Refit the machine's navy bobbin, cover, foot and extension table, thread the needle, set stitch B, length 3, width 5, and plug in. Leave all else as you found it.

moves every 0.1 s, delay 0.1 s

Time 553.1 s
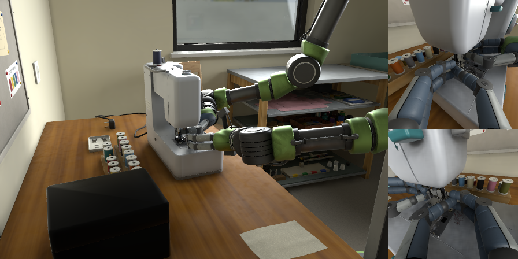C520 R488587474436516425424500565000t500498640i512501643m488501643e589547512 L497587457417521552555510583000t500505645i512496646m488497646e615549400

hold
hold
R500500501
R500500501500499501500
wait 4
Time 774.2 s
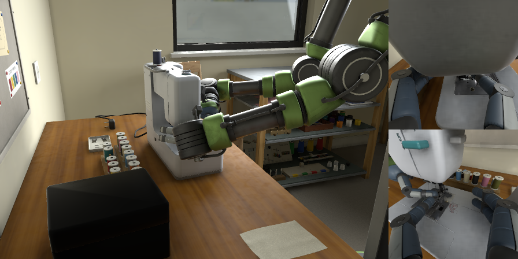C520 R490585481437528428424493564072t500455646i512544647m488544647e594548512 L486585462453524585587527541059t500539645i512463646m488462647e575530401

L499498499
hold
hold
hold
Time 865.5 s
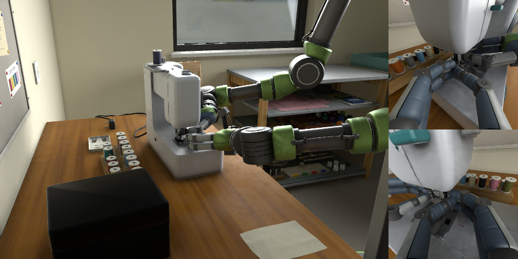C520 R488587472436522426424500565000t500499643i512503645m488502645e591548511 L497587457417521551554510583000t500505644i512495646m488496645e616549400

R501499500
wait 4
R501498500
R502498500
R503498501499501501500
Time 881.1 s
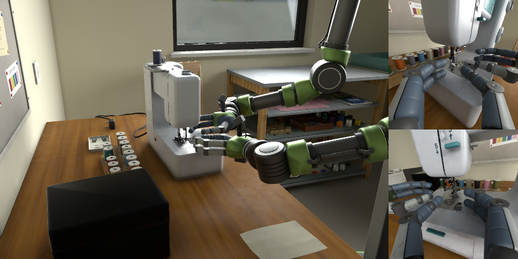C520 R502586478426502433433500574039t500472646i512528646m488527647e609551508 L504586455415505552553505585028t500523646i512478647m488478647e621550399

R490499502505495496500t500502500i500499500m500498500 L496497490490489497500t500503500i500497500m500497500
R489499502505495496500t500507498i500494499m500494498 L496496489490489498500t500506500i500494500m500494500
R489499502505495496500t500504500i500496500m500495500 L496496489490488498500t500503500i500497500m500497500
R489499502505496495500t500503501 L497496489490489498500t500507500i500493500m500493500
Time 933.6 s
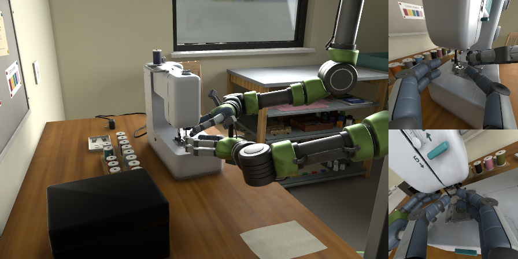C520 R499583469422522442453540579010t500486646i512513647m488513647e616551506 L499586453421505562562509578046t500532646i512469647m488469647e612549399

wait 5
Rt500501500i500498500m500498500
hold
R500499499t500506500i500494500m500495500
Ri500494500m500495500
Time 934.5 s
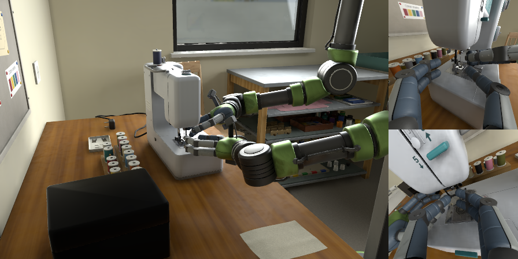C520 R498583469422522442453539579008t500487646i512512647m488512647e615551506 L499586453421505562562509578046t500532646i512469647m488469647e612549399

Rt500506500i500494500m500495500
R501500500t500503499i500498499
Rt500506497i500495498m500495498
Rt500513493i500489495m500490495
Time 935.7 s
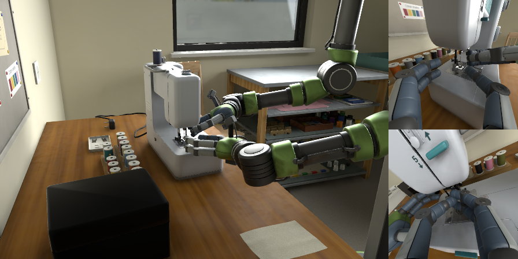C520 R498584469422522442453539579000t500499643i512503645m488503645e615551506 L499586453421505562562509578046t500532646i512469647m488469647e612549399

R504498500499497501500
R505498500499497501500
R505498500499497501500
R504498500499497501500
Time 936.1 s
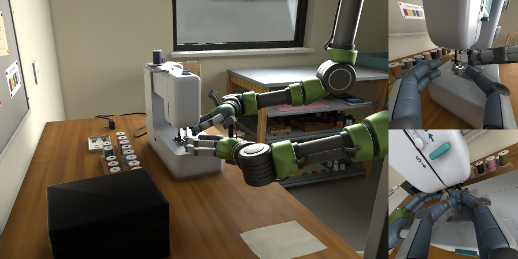C520 R499583469423521440450540577000t500499643i512503645m488503645e615551506 L499586453421505562562509578046t500532646i512469647m488469647e612549399

R504497500499497501500
R504497500499497502500
hold
R502498500500498501500
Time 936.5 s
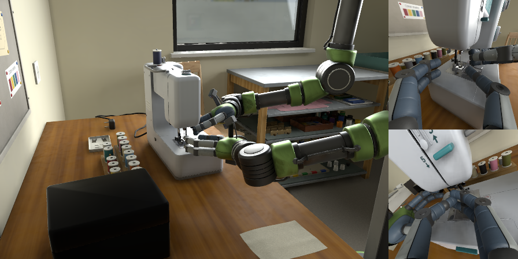C520 R500582469425520437447540575000t500499643i512503645m488503645e614551506 L499586453421505562562509578046t500532646i512469647m488469647e612549399

hold
hold
hold
hold
hold
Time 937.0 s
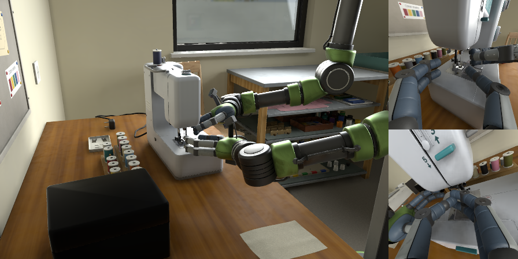C520 R500582469426519436446539574000t500499643i512503645m488503645e613551507 L499586453421505562562509578046t500532646i512469647m488469647e612549399

R502500500
R503500501500500501500
R503499501500500502500
R504499502
R504499502501500502500
R504499502501500502500
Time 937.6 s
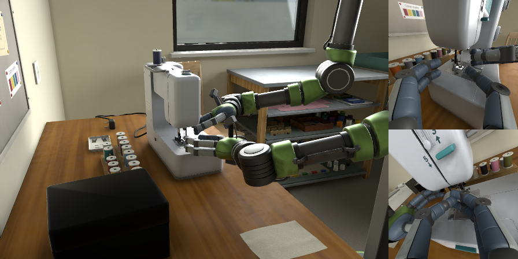C520 R501582470426518436445539574000t500499643i512503645m488503645e614551506 L499586453421505562562509578046t500532646i512469647m488469647e612549399

hold
hold
hold
hold
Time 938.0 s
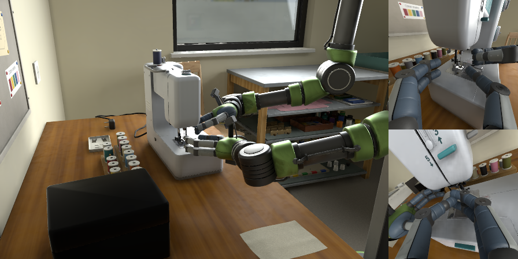C520 R501582470425518436445537575000t500499643i512503646m488503645e614551506 L499586453421505562562509578046t500532646i512469647m488469647e612549399

hold
hold
hold
hold
R502499500500499501500
R503499500
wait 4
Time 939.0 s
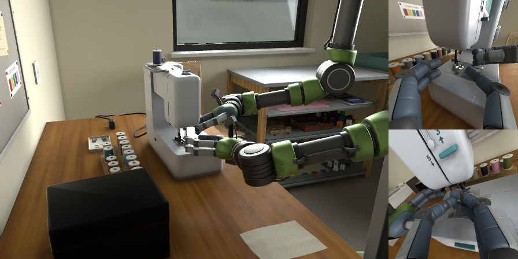C520 R502582470426517435444537574000t500499643i512503646m488503645e614551506 L499586453421505562562509578046t500532646i512469647m488469647e612549399

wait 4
R502499501500499500500 Lt500498500i500501500m500502500
R501499502500498500500 L500498499500499499500t500495499i500504499m500504499
R501499502500497500500 L500498498500498498500t500495500i500505500m500505500
R500499502500497500500 L499498498500497498500t500495500m500505500
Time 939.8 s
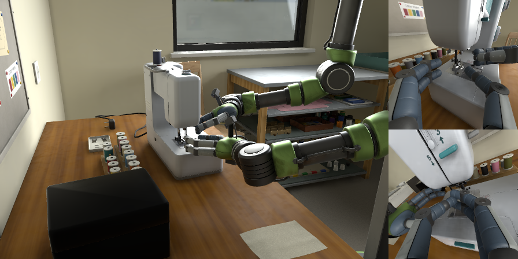C520 R502582470426517435443537574000t500499643i512503646m488503645e614551506 L499586453421506561562509578041t500529645i512471646m488471646e612549399

R500499501500496500500 L499498498500497498500t500496500i500504500m500504500
R500499501500496500500 L499498498500497498500t500495500i500504500m500505500
R500499501500496500500 L500498498500497497500t500495500i500505500m500505500
R500499502500497500500 L500498498t500496500i500504500m500505500
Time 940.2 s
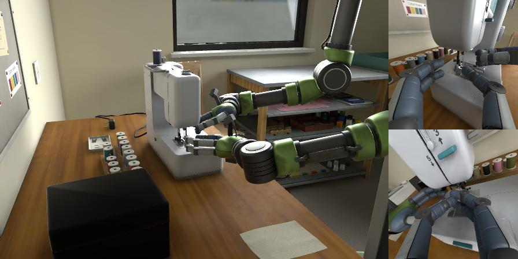C520 R502582471429517432440537571000t500499643i512503646m488503645e612551507 L499585453420508559559507580031t500524645i512476646m488477646e614549399

R500499502500497500500 L499498498500497498500t500496500i500504500m500505500
R501499502500496500500 L499498499501497498500t500496500i500504500m500505500
R500499501500496500500 L498498499501497498500t500496500i500504500m500505500
R500499501500496500500 L496497499502497499500t500496500i500504500m500505500
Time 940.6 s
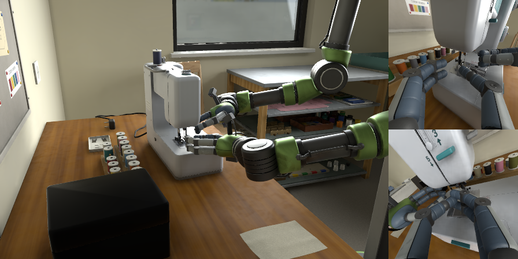C520 R502582471431517429438537569000t500499643i512503646m488503645e609551507 L498585452418510557557506582021t500519645i512480646m488482646e615549399

R500499501500497500500 L495497499503497499500t500496500i500504500m500505500
R501499501500497500500 L494496499503497499500t500496500i500504500m500505500
R501499501 L494497500503496499500t500496500i500504500m500505500
L494496500503496499500t500496500i500504500m500505500
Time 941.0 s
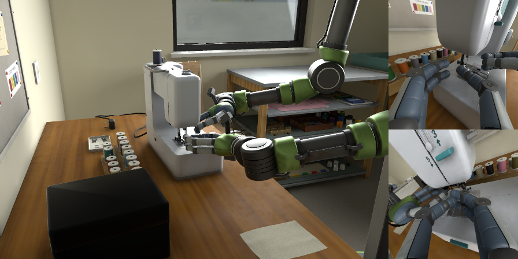C520 R502582471434517427435537566000t500499643i512502646m488503645e607551508 L496584452416510554554502584010t500514645i512485646m488488647e615549399

R501499500501499500500 L495497502503496500500t500496500i500504500m500505500
R501499500 L496498504502496500500t500496500i500504500m500505500
L496499506501495500500t500496500i500505500m500504500
L496499508500495500500t500496500i500505500m500503500
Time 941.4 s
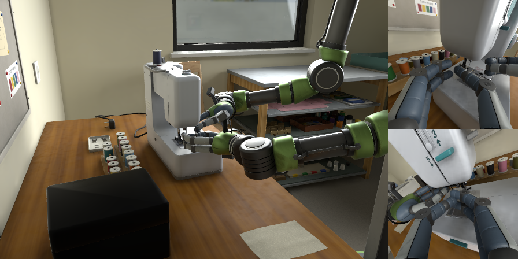C520 R502582472435518426435537566000t500499643i512502646m488503645e606551508 L494584453414509550551500586000t500509645i512490646m488494647e614549399

L497499507t500497500i500505500
L498499506t500499500i500501500
L500499505t500496498i500503499m500504498
Lt500493497i500505498m500507497
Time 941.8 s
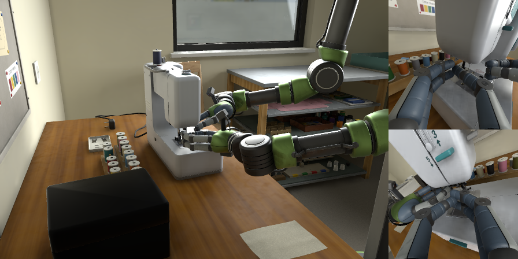C520 R501582472435518426435537566000t500499643i512502646m488503645e606551508 L493584455412509547547500588000t500506645i512494646m488495647e614549400

L503499502t500492496i500506497m500507497
L504499502t500498499i500500499m500502499
L504499502t500499500
L504499502
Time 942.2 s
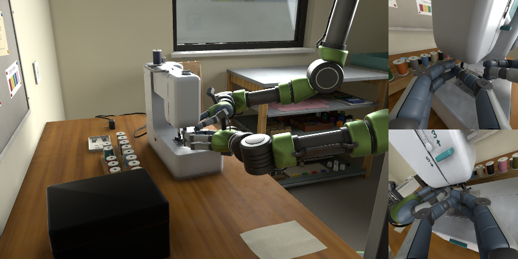C520 R501582472435518426435537566000t500499643i512502646m488503645e606551508 L494584456412509547547500588000t500504644i512495646m488496646e614549400

L503499502i500501500
L503500502
L503499502
L504499502m500503499
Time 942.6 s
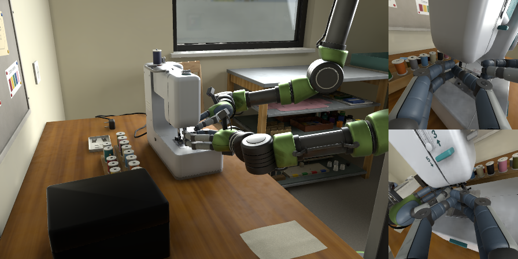C520 R501582472435518426435537566000t500499643i512502646m488503645e606551508 L494584456412509547547500588000t500505645i512494646m488496646e615549400

L504499502
L504499502t500497499
L504499502t500494497i500504498m500506497
Lt500493497i500505498m500507497
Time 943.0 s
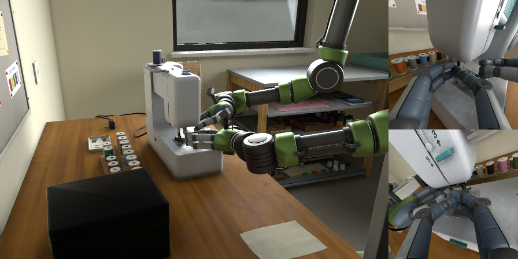C520 R501582472435518426435537566000t500499643i512502646m488503645e606551508 L495584457412509547547500588000t500504645i512494646m488496646e616549400

L503500502m500508497
Lm500506497
L502500501
Lm500507497
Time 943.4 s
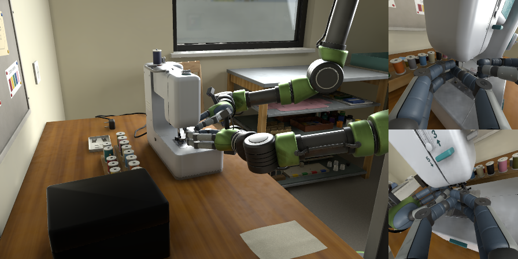C520 R501582472435518426435537566000t500499643i512502646m488503645e606551508 L496584458412509547547500588000t500503644i512495646m488496646e616549400

L502499500
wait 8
Lt500499500i500501500m500504499
Lt500500499
Lt500499499
L501499498t500495497i500504498m500507497
L501499496t500493497i500505498m500508497
L502500493500501501500t500495498i500503498m500505497
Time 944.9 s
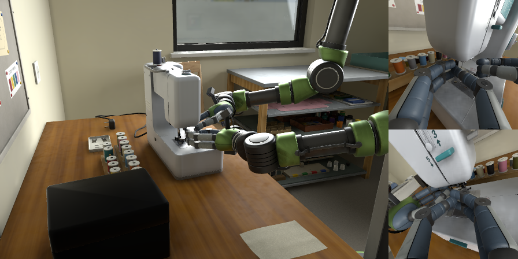C520 R502582472435518426435537566000t500499643i512502646m488503645e606551508 L496584457412509547547500588000t500504644i512495646m488497647e617550400

L504501492499503502500t500499500i500501500m500501499
L505501491498505503500t500510501i500491501m500490500
L505501491498506503500t500507501i500496501m500494500
L505501494498506503500t500511501i500491501m500489500
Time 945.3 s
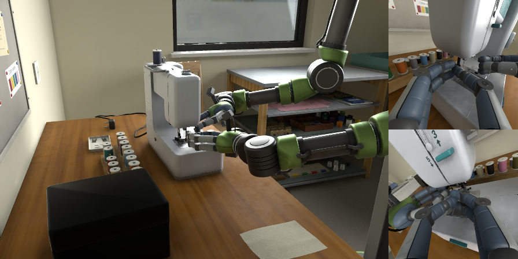C520 R502582472435518426435537566000t500499643i512502646m488503645e606551508 L497584455414508550550502587000t500508645i512492646m488493646e617550400

L506501499499505502500t500504500i500498500m500497500
L507502503499504502500t500509500i500490500m500491500
L507502505499504501500t500502500i500497500m500498500
L507502507499504501500t500509500i500490500m500490500
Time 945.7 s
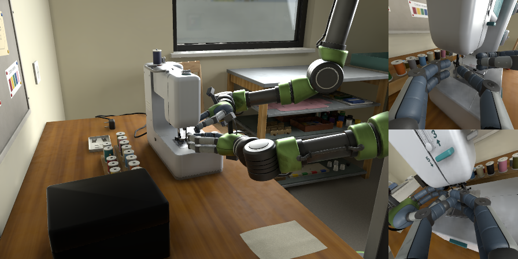C520 R501582472435518426435537566000t500499643i512502646m488503645e606551508 L498585455416506554555504584015t500517645i512485646m488485646e616549399

L507502507499504501500t500502500i500498500m500497500
L507502507499503502500t500508500i500491500m500491500
L507502507499503502500t500502500i500498500m500498500
L508501507499503502500t500508500i500492500m500492500
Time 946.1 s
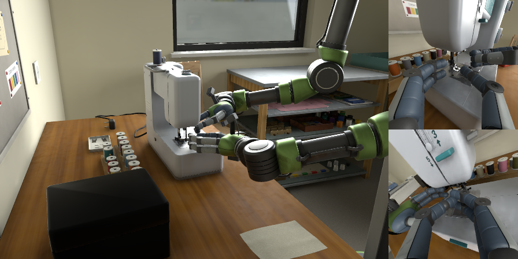C520 R501582472435518426435537566000t500499643i512502646m488503645e606551508 L500585457418506557558506581028t500523645i512478647m488478646e616549399

L508501507499504501500t500502500i500498500m500498500
L508502507499504501500t500507500i500492500m500492500
L507502507499504501500
L506501506
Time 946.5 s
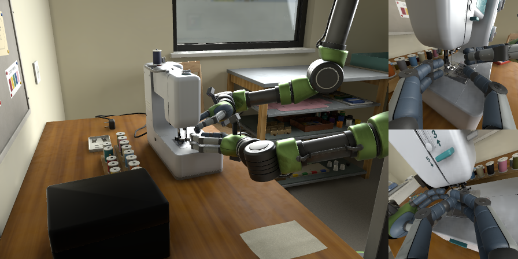C520 R502582472435518426435537566000t500499643i512502646m488503645e606551508 L502586459420505560560507579037t500528646i512474647m488474647e616549400

Lt500502500
hold
L501500500
hold
hold
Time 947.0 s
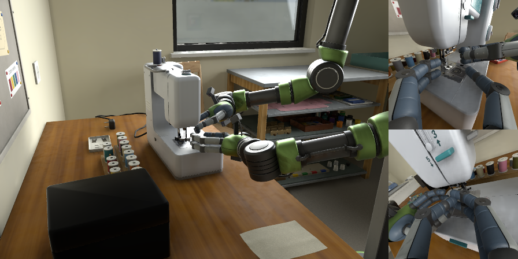C520 R501582472435518426435537566000t500499643i512502646m488503645e606551508 L504586461422505562562508578046t500532646i512469647m488469647e616549400

hold
L498498495
L496498491
L494497487499500501500
L493498485
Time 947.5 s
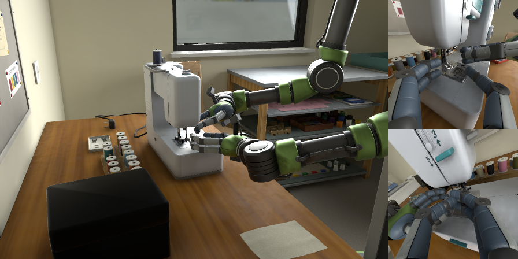C520 R501582472435518426435537566000t500499643i512502646m488503645e606551508 L503587460422505562562508578046t500532646i512469647m488469647e615549400

L492497484
L492498485
L495498490
hold
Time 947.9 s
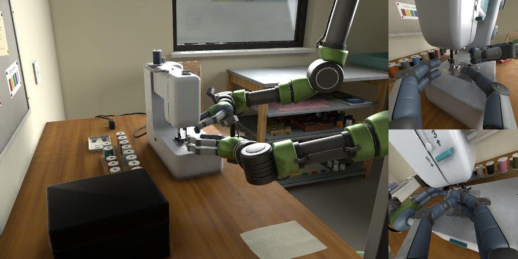C520 R501582472435518426435537566000t500499643i512502646m488503645e606551508 L501586456422505562562509578046t500532646i512469647m488469647e613549399

hold
hold
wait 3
R499500499501500502500
R498500499503501504500
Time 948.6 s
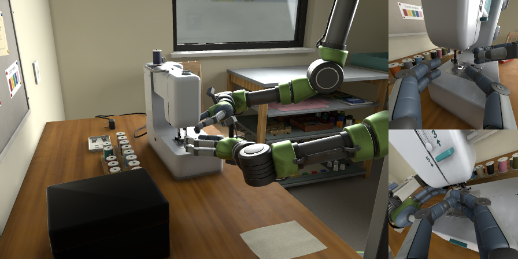C520 R501582472435518426435537566000t500499643i512502646m488503645e606551508 L500586454422505562562509578046t500532646i512469647m488469647e612549399

R497501498504501506500 L501499499
R496501498505502507500
R496501498505502507500
R496501498506502506500
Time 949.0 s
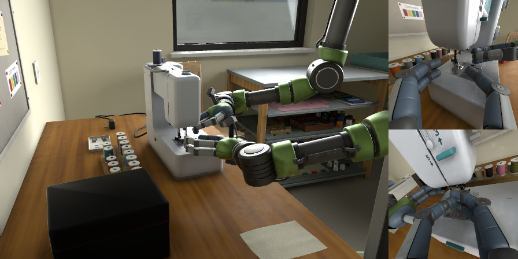C520 R500582471433517428433530568000t500499643i512502646m488503645e606551508 L500586454422505562562509578046t500532646i512469647m488469647e612549399

hold
hold
R500500500
R501499500500500501500
